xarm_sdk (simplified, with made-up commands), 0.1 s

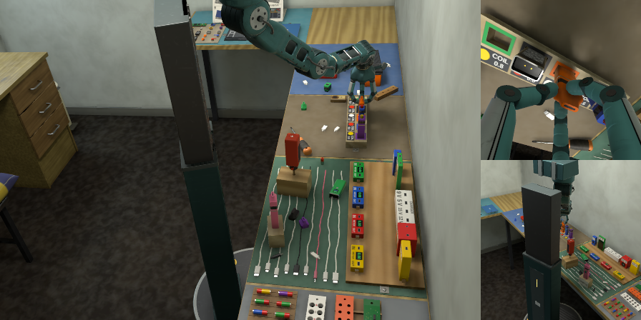R 525 316 108, 0 -3 -100, -32 -95 3, 15, tips 0 -12 149, 15 8 150, -15 9 150. Base. Camera -64 -1290 1148, 4 79 -61, 99 -13 -10
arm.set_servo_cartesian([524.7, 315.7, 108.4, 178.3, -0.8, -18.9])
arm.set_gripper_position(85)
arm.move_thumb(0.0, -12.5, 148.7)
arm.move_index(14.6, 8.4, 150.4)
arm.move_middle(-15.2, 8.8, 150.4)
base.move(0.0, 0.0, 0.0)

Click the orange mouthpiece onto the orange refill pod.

arm.set_servo_cartesian([524.0, 315.3, 106.5, 178.0, -0.7, -18.9])
arm.set_gripper_position(15)
arm.move_thumb(0.0, -12.6, 148.8)
arm.move_index(14.2, 8.0, 150.4)
arm.move_middle(-14.8, 8.3, 150.4)
base.move(0.1, 0.0, 0.0)
